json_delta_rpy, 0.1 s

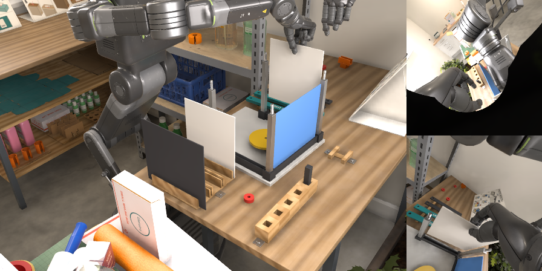R 487 187 1104, 1 13 -99, 6 99 13, 0, tips 15 41 124, 23 54 125, 7 55 125, -10 43 56, -22 41 51. L 599 177 1194, -1 -1 -100, 3 100 -1, 18, tips 15 -24 124, 15 -70 126, 6 -44 75, -10 -41 66, -21 -40 59. Base. Camera 1095 -928 1629, -56 61 -56, 76 65 -5

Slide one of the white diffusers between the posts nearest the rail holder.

{"right": {"position": {"x": 0.0, "y": -0.1, "z": -11.5}}}
